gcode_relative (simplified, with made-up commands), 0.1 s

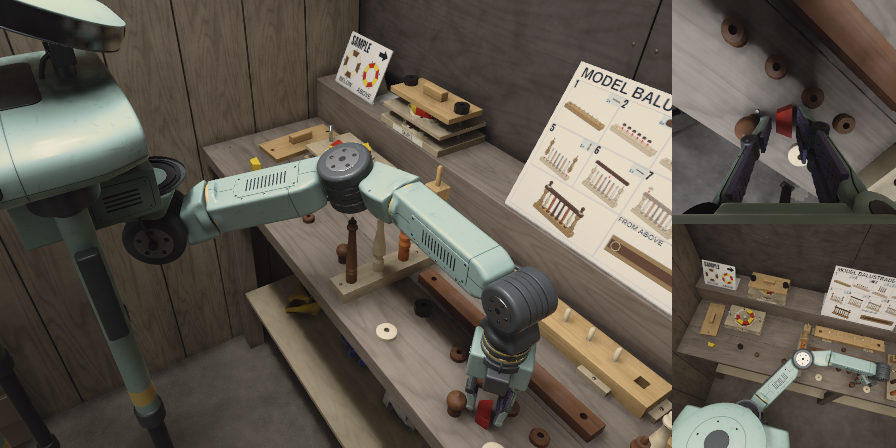R 561 -530 40, 5 4 -100, 62 -78 0, 32. Base. Camera 113 -821 763, 41 68 -61, 86 -51 0

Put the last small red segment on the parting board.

G91 G1 X0.0 Y-0.1 Z-2.0 A0.0 B0.0 C0.0 S32.0
